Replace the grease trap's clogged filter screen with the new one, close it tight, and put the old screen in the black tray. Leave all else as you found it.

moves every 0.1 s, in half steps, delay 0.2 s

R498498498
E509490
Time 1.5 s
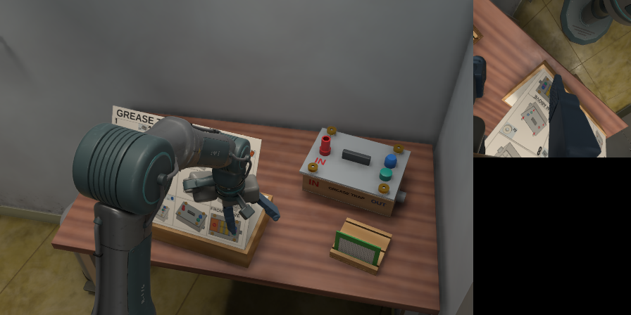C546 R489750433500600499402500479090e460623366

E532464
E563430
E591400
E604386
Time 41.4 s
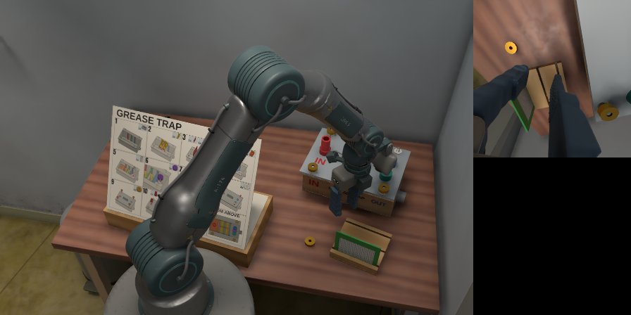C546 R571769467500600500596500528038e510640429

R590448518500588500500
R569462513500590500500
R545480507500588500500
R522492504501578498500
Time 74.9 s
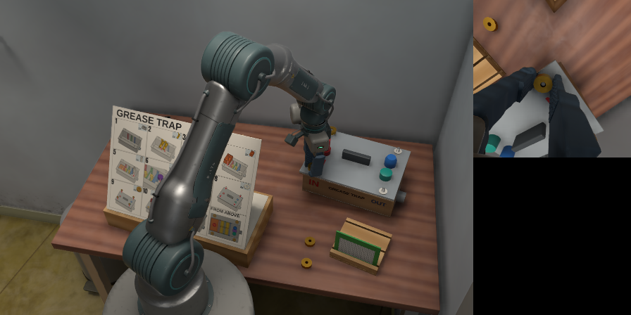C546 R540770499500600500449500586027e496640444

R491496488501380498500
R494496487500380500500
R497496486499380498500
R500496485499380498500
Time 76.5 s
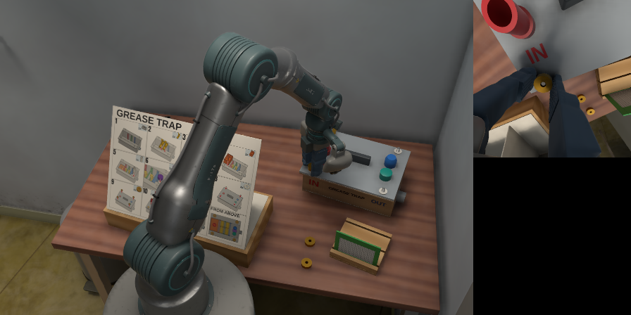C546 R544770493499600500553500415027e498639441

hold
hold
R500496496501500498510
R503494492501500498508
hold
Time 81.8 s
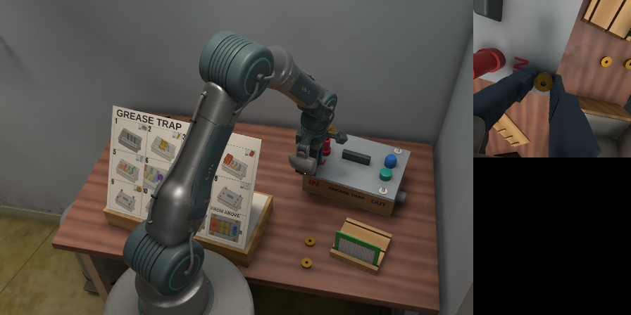C546 R541769492499600500490500401027e496638441

R514496502502384496500
R510496502503424497500
R504496500501470498500
hold
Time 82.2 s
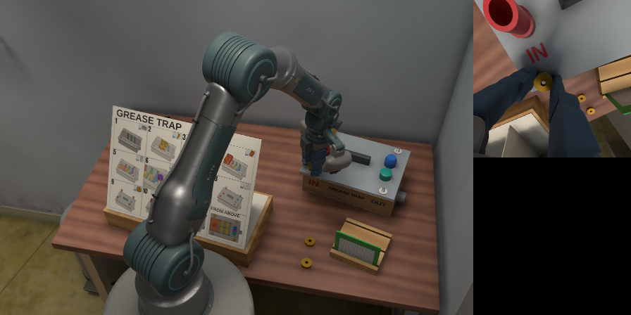C546 R544769493499600500551500414027e497639441

hold
R502496497501500498510
R504496493501500498508
hold
R503496492500510500500
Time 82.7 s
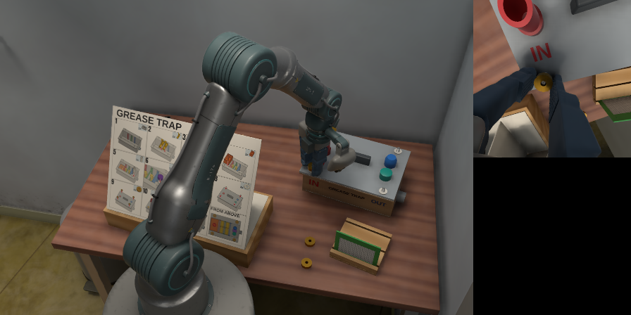C546 R544769493500600500554500416027e497639441

R496496491500550500500
R490496489500594500500
R485496490500618500500
R480498497500624500500
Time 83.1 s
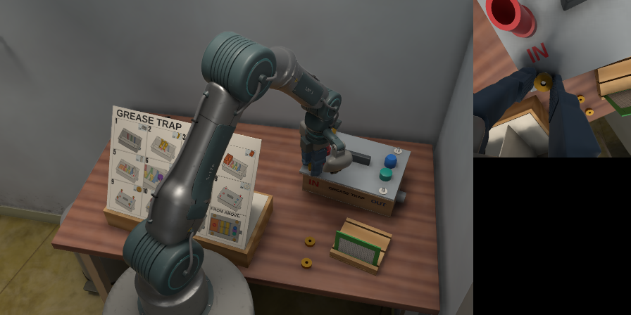C546 R543769491500600500514500401035e497638440

R478498503500622502500
R481498506500622502500
R484498509501622502500
R486498512500622500500
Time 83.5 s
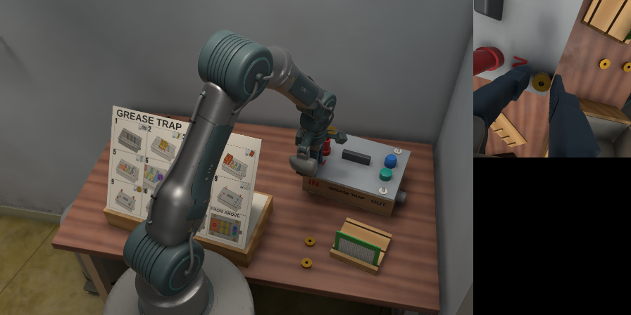C546 R540769492500600500443500418035e495637440

R489498515500622500500
R494496515502622501500
R498498514501622503500
R503498514502622502500
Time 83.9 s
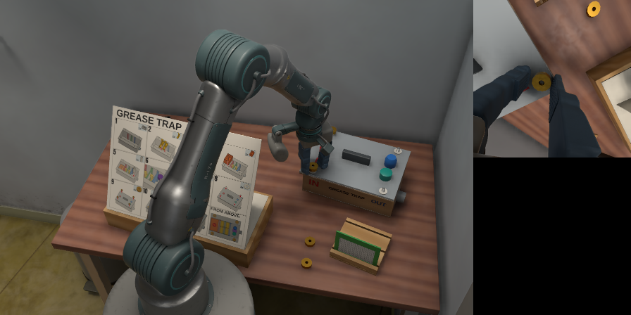C546 R538769495500600500401500489035e494638442

R506498515500622500500
R509496514500622500500
R511496510500622500500
R514496506501622501500
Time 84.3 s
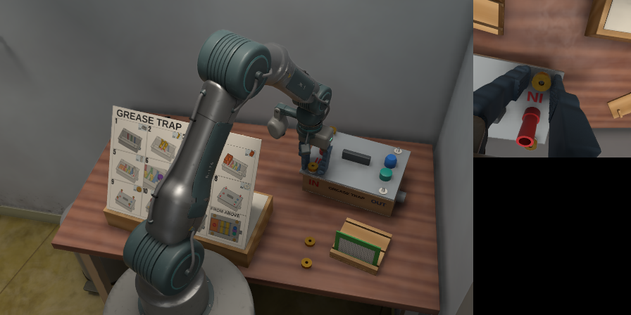C546 R539769499500600500427500568035e495639444

R515496503502622501500
R517496501502622501500
R517498495500622500500
R516498491500622500500
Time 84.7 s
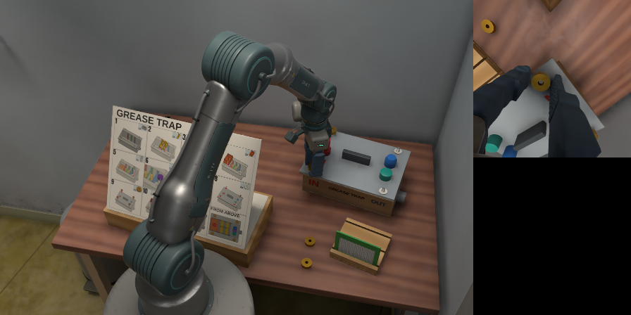C546 R542769500499600500504500600035e497641445

R513498488500622500500
R509496487500614500488
R503496487500574500500
R496496492500530500500
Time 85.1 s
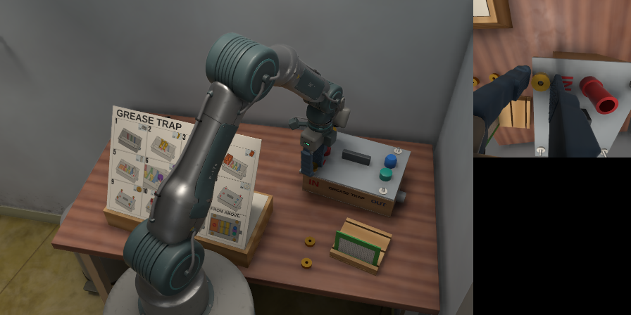C546 R545769498499600500577500564035e498641444

hold
R497498498501492498500
R494498501501452498500
R490498505498408499500
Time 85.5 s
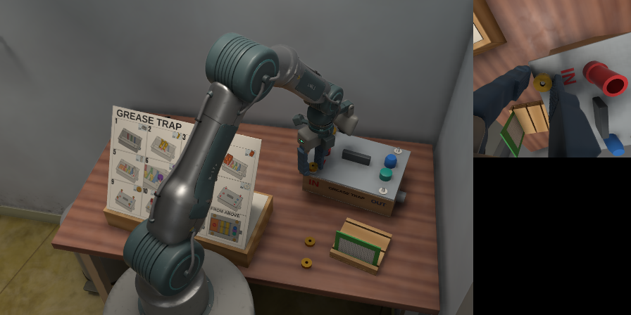C546 R545769498500600500582500557028e498641444

R488496506498384499500
R485496504500378500500
R485496501500378500500
R485496498500378500500
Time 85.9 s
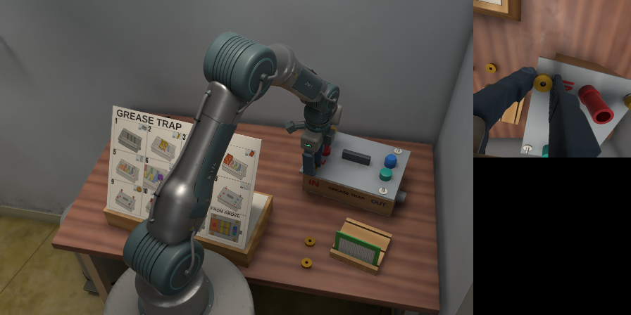C546 R543769499500600500527500596028e497641444

R486496495500378500500
R487496492500378500500
R489496489500378500500
R490496486500378500500
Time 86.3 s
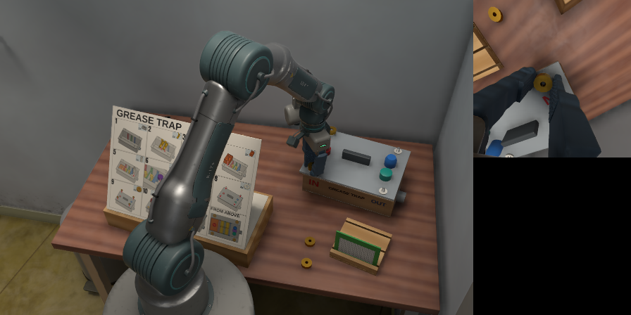C546 R540769499500600500445500584028e495639444

R492496486500378500500
R495496484499378498500
R498496484499378498500
R502496484500378498500
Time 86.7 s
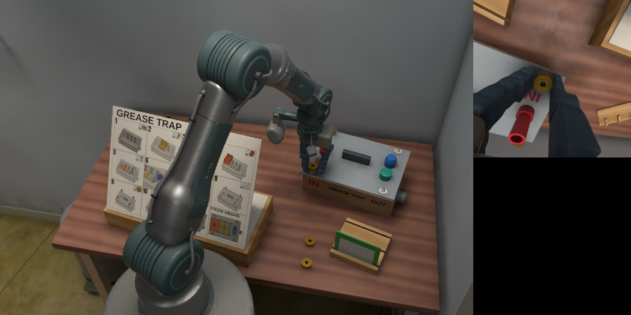C546 R539769496500600501401500513028e495638442

R505496484498378498500
R508496486499378498500
R510496490499376497500
R511496491500376497500
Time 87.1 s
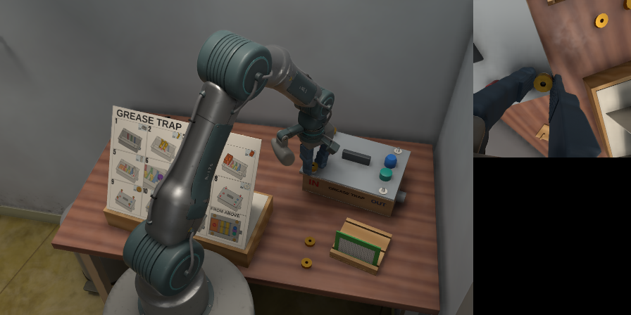C546 R540769493499600500432500426028e495638441

R512496493500378497500
R514496496501378497500
R514496499502378498500
R512496502502386498500
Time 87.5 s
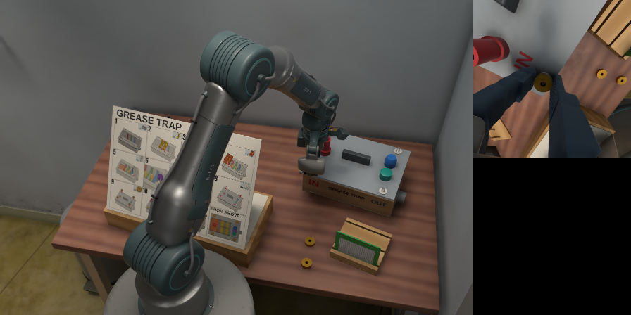C546 R542769492499600500501500400028e496638441

R508496502502426498500
R502496501501470498500
hold
hold
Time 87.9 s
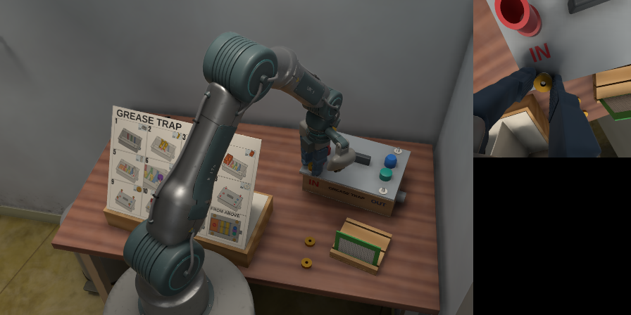C546 R544769493500600500553500415028e497639441

R500496496503500499510
R503498492503500499507
hold
R500496493500510500500
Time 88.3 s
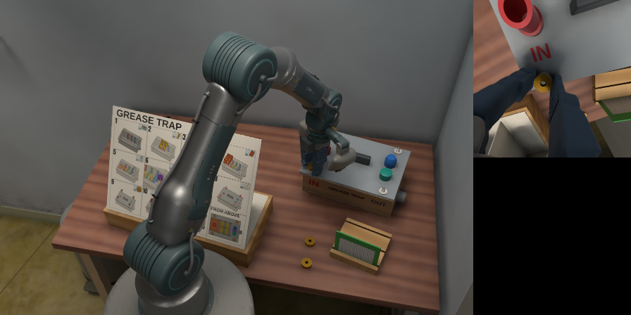C546 R544769493500600501553500416031e497638441

R492496495500550500500
R484498492499596502500
R478498494499622502500
R480498499500626500500
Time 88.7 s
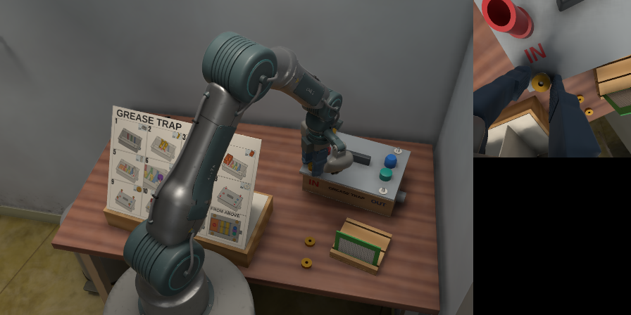C546 R543769491500600500512500401035e497638440

R480498504500626500500
R481498506500626502500
R484496509501626502500
R489496511501626502500
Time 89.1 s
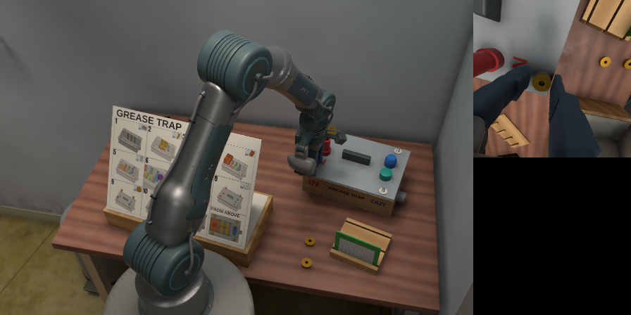C546 R539769492500600500440500420035e495637441

R491498514500626500500
R494498515500628500500
R498498516501628502500
R504496516502626502500
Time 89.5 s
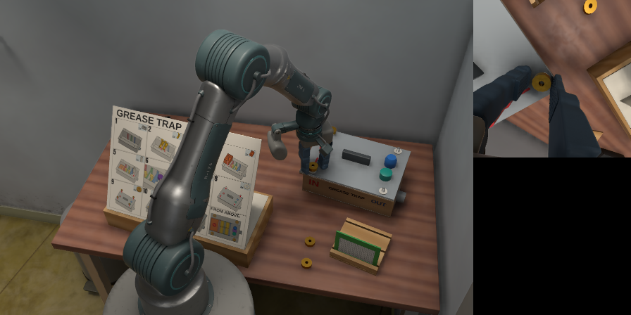C546 R538769496500600500400500497035e494638442

R509496515502626502500
R510496513500626500500
R513498508500626500500
R515498505500626500500
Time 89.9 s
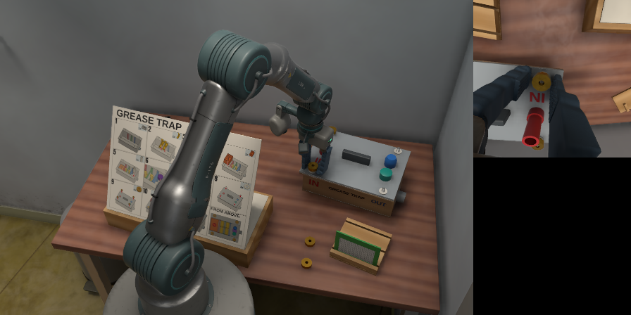C546 R539769499500600500434500575035e495639444

R518498501502626501500
R517496499502626501500
R516496493500626500500
R514496489500626500500
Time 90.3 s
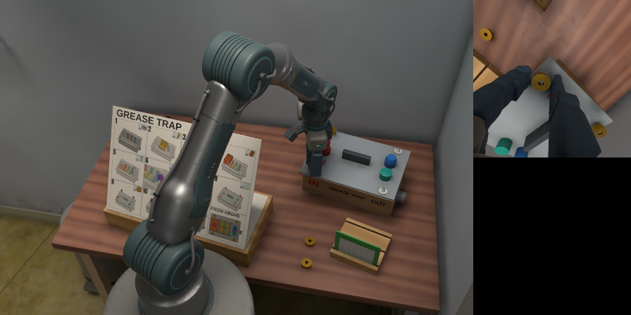C546 R543769500499600500528500596035e497641445

R512498486500626500500
R508498484500618500488
R502496486500578500500
R496496491500532500500
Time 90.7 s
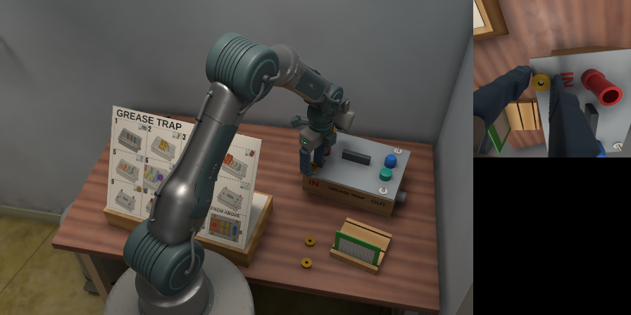C546 R546769497499600500590501544031e498641444

hold
R497494501501492498500
R496494505501454498500
R492494508501412498500
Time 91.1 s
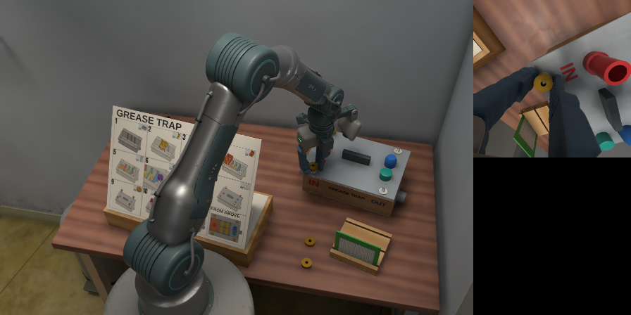C546 R545769497500600500591500541027e498641443

R488494509501388498500
R487494507500382500500
R485494504500382500500
R485494501500384500500
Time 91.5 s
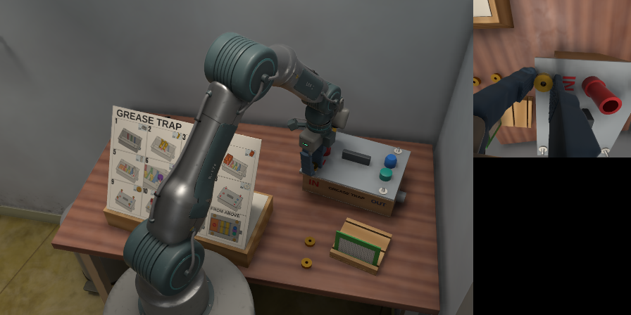C546 R544769499500600500546500589027e497641444

R483494499500384500500
R484494495500384500500
R485494492500384500500
R486494491500384500500
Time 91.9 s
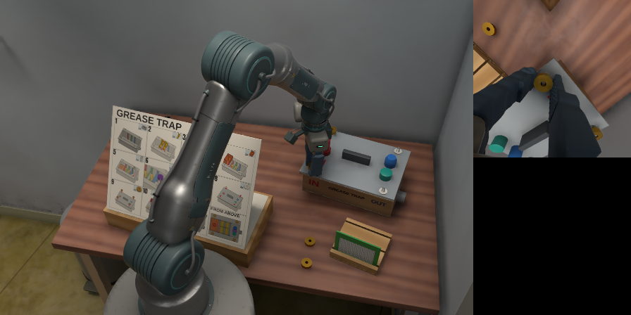C546 R541769499500600500466500594027e496640444

R488496488500384500500
R491496486499384499500
R494496485499384498500
R496496482499384498500
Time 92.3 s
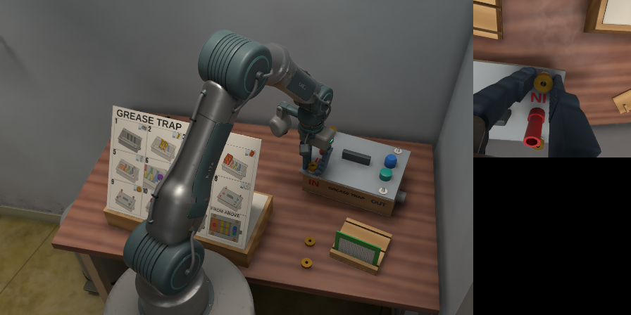C546 R539769497500600501405500531027e495638443

R500496482498384498500
R502496482498384498500
R505496485498384498500
R508496486499384497500
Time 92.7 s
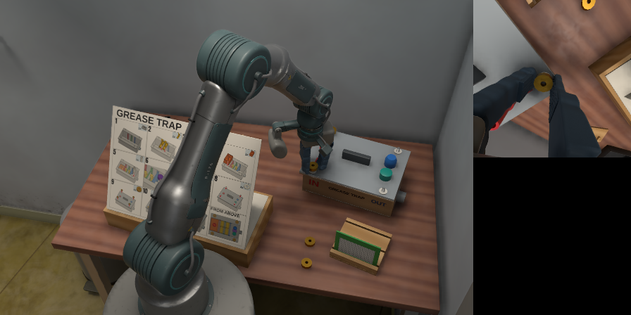C546 R539769495500600501408500461027e495638441

R511496488499384497500
R513496490500384497500
R515496493501384497500
R513494495501390497500
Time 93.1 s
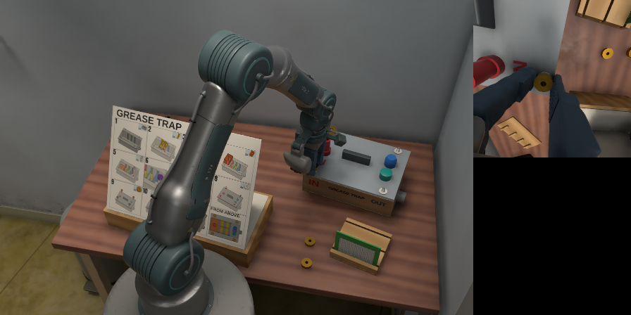C546 R541769492499600500475500403027e496638441

R510492496502428498500
R504490498
R500492498500496498500
hold
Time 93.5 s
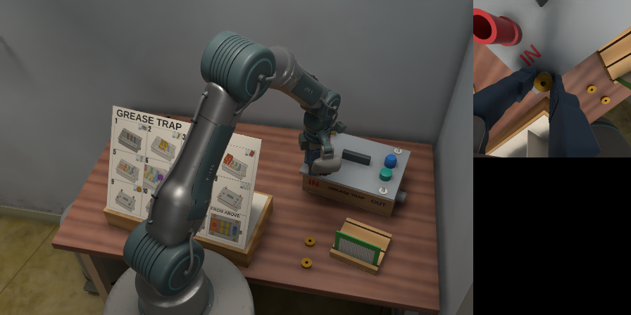C546 R543768492499600500517501401027e496638440

hold
R498484498500506500500
R497474493500510500500
R484474473500524500500
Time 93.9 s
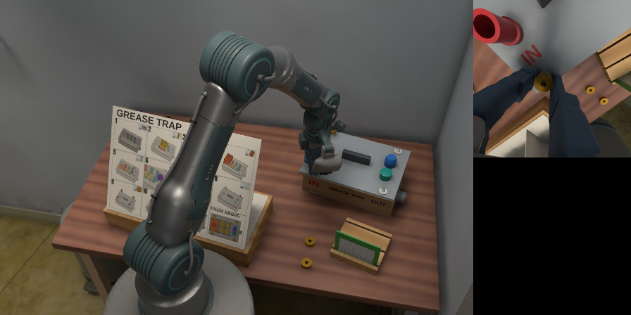C546 R543767492500600500515500401027e496637440

R467490449500536500500
R454516430500538500500
R449538421500536500500
R450558423498534502500
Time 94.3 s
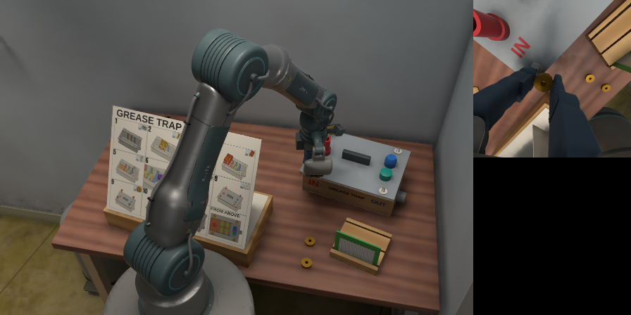C546 R536767482500600501492501400027e492633434

R453568425498534502500
R455574429498534500500
R457574430500534500500
R466578443500536500500
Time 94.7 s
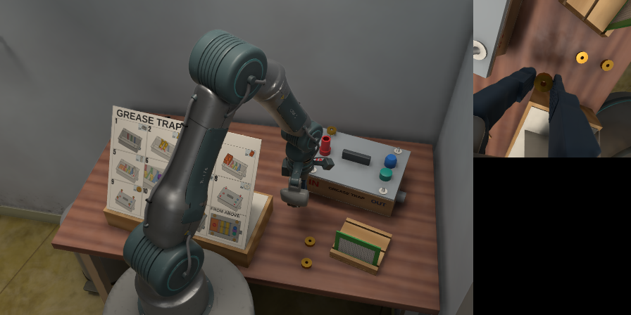C546 R527781467500600500468500405027e493633434

R476582458500536500500
R486570478500528500500
R493550490500520500500
R497532495
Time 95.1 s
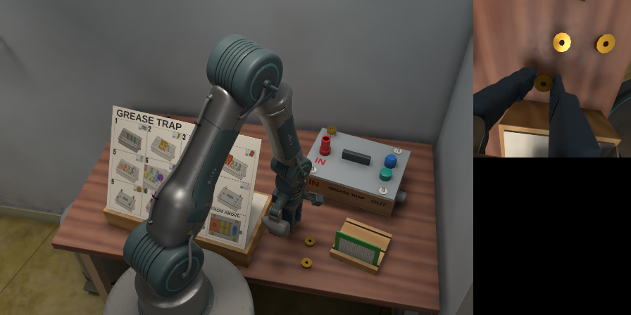C546 R523795460499600500449500414027e502640439

R498522497
R499510498
hold
R499502498500500500500
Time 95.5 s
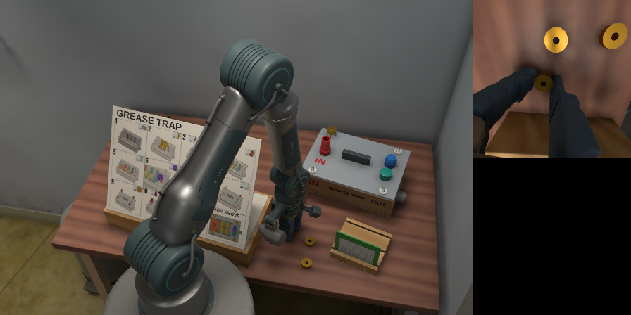C546 R522800460500600500446500416027e505644442

hold
hold
hold
R499498498
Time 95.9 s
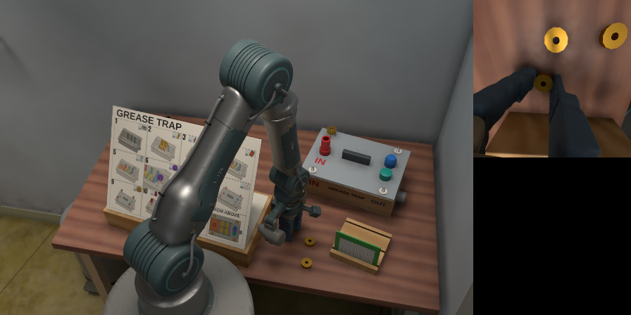C546 R522800460500600500446500416027e505644442

hold
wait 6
R499498498500500500511
hold
hold
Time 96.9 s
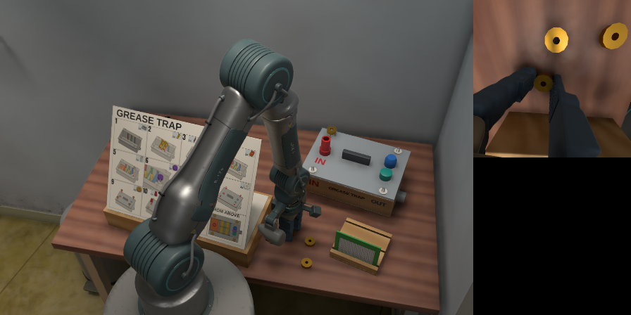C546 R522800460499600500446499416027e505644442

hold
R498496497
R497488495502500499500
R496472493
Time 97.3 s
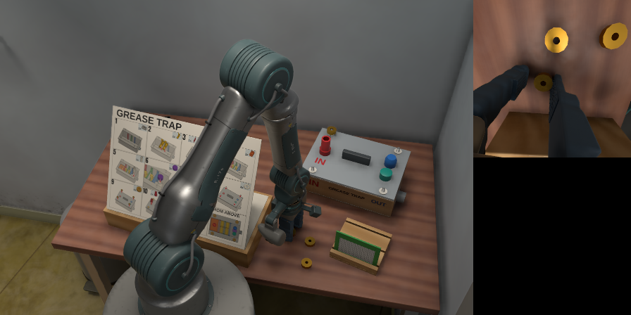C546 R522800460499600500446499416038e504644442

R497440495500496500500
R501412502500492500500
R513396513
R524396527500500500500
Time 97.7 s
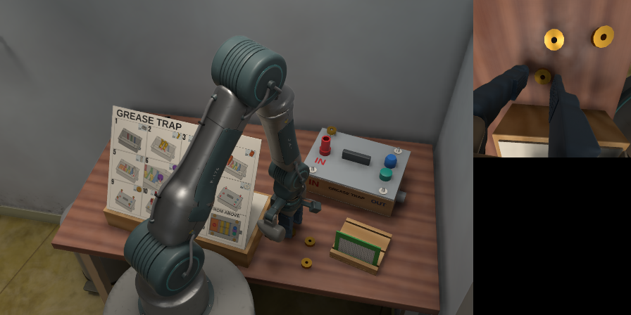C546 R522790460500600500448500415038e498636436

R543410549500516500500
R557428566500534500500
R563442578501548502500
R560448585501558502500
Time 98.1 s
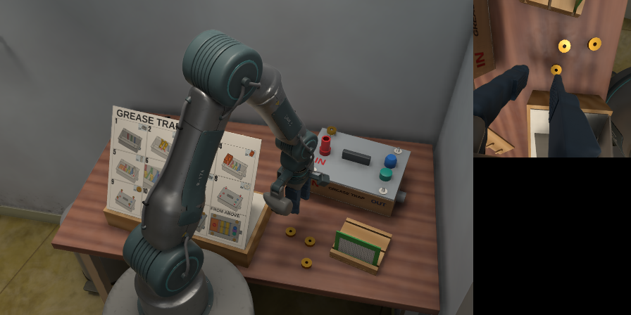C546 R530772469500600500440500420038e490630430

R550450590500566500500
R543448594500572500500
R537450598500578500500
R534452600503582499500
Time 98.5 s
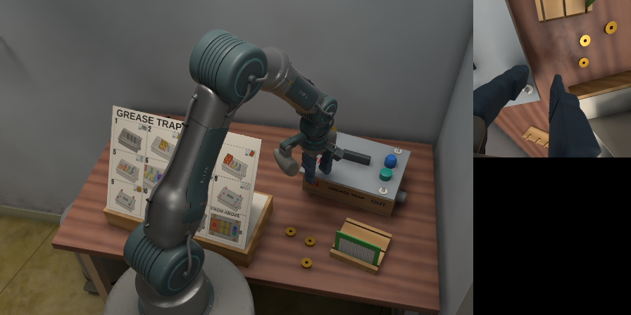C546 R542761490500600499408499461038e493634435

R532460604503582499500
R531466605502582500500
R532478607502580500500
R533486607502580500500
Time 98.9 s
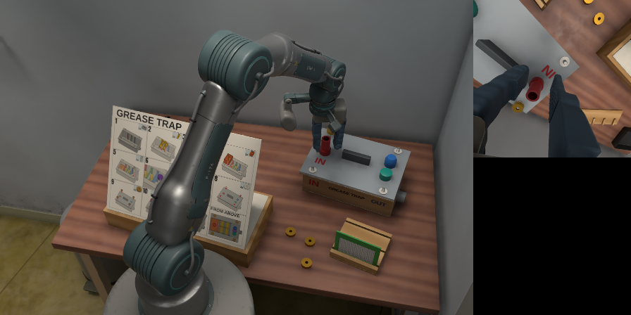C546 R548754509500600499401500510038e496641445

R535498605502580500500
R534508594502582499500
R528520572502584499500
R517526548502584499500
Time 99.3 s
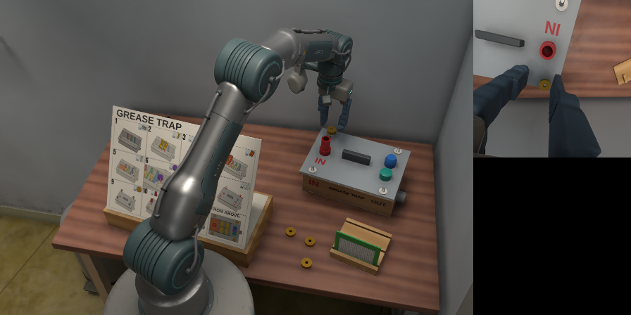C546 R555754530499600499422500562038e502655458

R508526524503574500500
R503520509503556499500
R502510501503530499500
R499502497
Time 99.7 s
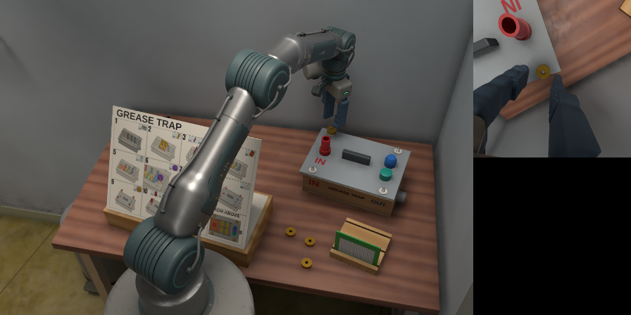C546 R558760537499600500465500594038e505664464

hold
hold
hold
hold
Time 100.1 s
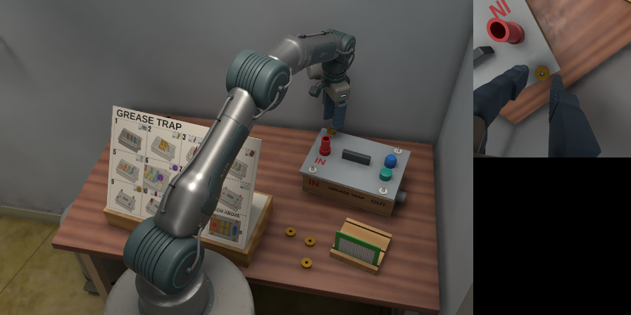C546 R558760537500600500466500594038e505664464

hold
R497496497
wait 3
R499518496500502500497
R500540494
R500550494
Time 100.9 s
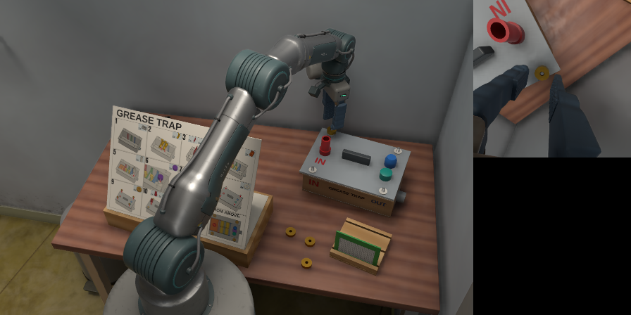C546 R558761537500600500466500594038e505664464

R499540496
R498522495
hold
R499496497501500498500
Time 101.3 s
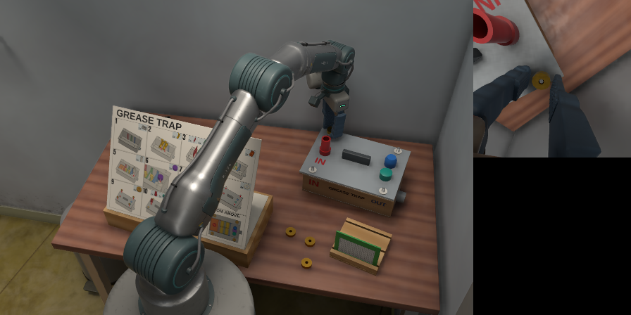C546 R558770537499600500467500594035e507667465

hold
hold
R498496495500500500488
R499496491
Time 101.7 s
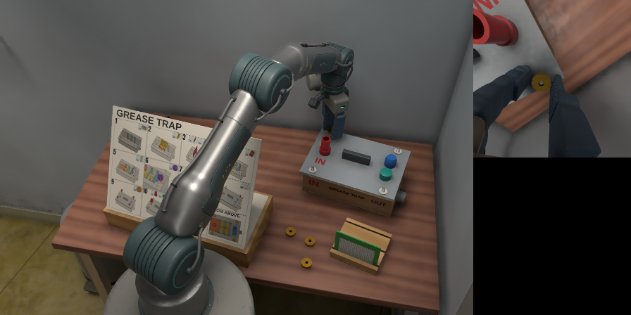C546 R558770537500600500467500594035e507667465

hold
R497496497500492500500
R494496494500452500500
R488496491500408500500
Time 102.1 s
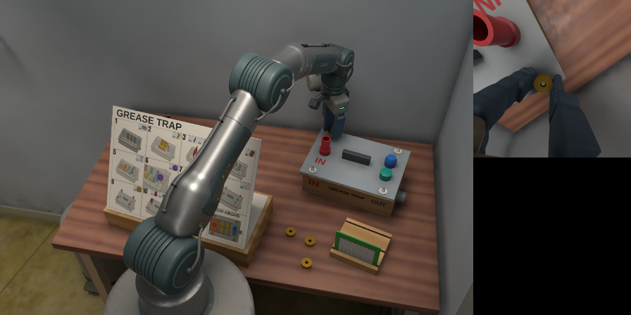C546 R558770536500600500463500593027e507666465

R488496488500384500500
R489496484500380500500
R491496484500378500500
R495496482499378498500
